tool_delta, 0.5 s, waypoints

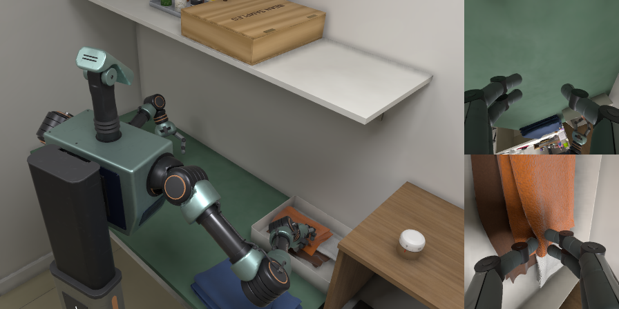R 319 1176 1135, 50 71 50, 50 -71 50, 9, tips 0 -13 145, 12 12 147, -12 14 146. L -200 1121 1567, 38 86 -35, 91 -27 32, 51, tips 0 34 145, 12 -33 147, -12 -34 147. Base. Camera 1243, 2 58 81, 100 -4 0

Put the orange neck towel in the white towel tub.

R495500499500500500501t500500500i500500500m500500500 L500500500500501500501t500499500i500501500m500501500 B500500500
